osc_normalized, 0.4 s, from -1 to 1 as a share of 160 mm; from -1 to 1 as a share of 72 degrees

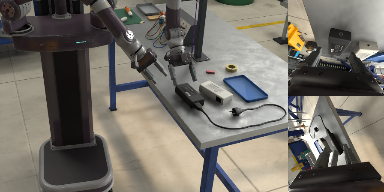R 346 380 136, 23 63 -74, -18 -72 -67, 47. L 294 515 73, 63 12 -77, -21 98 -1, 88. Camera 1734 -12 955, -82 19 -54, 22 98 2

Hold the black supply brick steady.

[0.000, 0.000, 0.000, 0.000, 0.000, 0.000, 0.00, 0.110, 0.029, -0.135, 0.000, 0.000, 0.000, -0.88]
